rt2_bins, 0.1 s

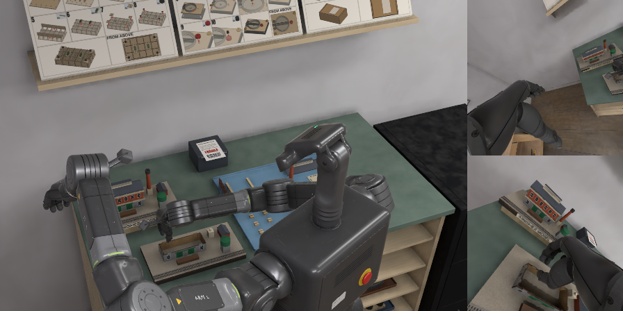R 544 34 80, 6 -5 -100, 93 -36 7, 18, tips 15 30 124, 23 63 125, 7 63 125, -10 40 66, -21 39 59. L 382 396 500, 0 0 -100, -100 0 0, 96, tips 15 12 123, 21 -106 124, 4 -106 125, -13 -107 122, -28 -104 102. Base. Camera -587 888 1454, 56 -57 -60, -71 -71 1

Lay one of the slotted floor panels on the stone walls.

0 126 116 128 128 128 126 130 128 124 128 128 132 128 128 132 128 128 128 128 128 128 128 128 128 128 128 128 128 0 128 128 128 128 128 128 128 128 128 128 128 128 128 128 128 128 128 128
